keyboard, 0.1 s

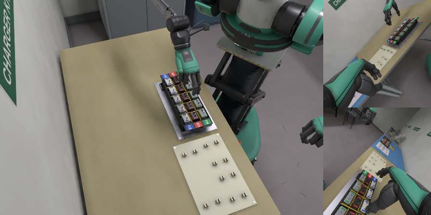R 110 771 690, 2 100 -5, 33 -5 -94, 94, tips 15 -8 124, 24 101 125, 6 102 125, -10 40 66, -21 39 59. L 474 746 430, -5 100 0, 100 5 3, 13, tips 15 -33 124, 24 -61 126, 6 -61 125, -10 -41 66, -22 -39 60. Base. Camera 1751, 0 80 59, 100 0 0

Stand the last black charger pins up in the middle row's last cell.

R> r1 w1 z2 index 0 3 -1
